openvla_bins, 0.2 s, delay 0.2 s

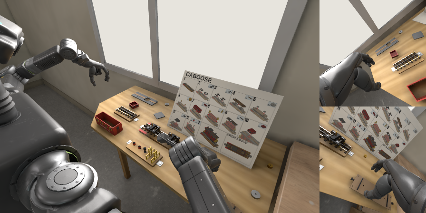R 136 225 572, 4 82 57, 69 -43 58, 72, tips 15 3 124, 24 90 125, 6 90 125, -10 40 66, -22 39 60. L -326 -139 911, 3 83 56, -64 45 -62, 60, tips 15 -9 124, 24 -84 125, 7 -84 126, -10 -40 66, -21 -39 60. Base. Camera 586, -3 -82 -56

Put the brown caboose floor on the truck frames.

136 139 119 128 129 129 192 128 128 128 128 128 128 128 128 128 128 128 128 128 128 128 128 128 128 128 128 128 160 128 128 128 128 128 128 128 128 128 128 128 128 128 128 128 128 128 128
